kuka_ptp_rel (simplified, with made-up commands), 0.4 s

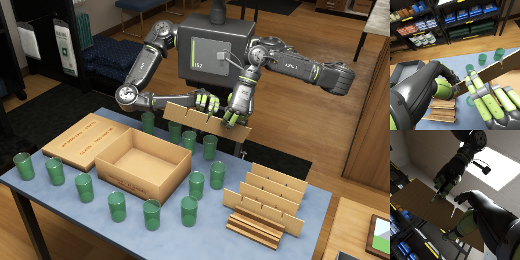R joints 58 12 -96 119 -58 -86 68, 452 98 328, 97 16 -19, 13 32 94, 91, tips 15 -6 124, 24 100 125, 6 100 125, -10 40 65, -22 39 59. L joints 98 56 -74 123 78 -86 86, 459 161 342, -7 -31 -95, -97 -20 14, 0, tips 15 -39 124, 24 -52 126, 6 -53 124, -10 -43 56, -22 -42 51. Torso joints 469. Base. Camera 1361 344 981, -77 -24 -60, -33 95 3

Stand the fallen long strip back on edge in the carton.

R: PTP_REL {A1 -0.50, A2 -0.11, A3 -0.27, A4 1.42, A5 -0.51, A6 -0.90, A7 -1.30}
R: GRIP(91.6)
R: SET_ring({ring_x 0.0, ring_y -0.1, ring_z 1.0})
L: GRIP(0.5)
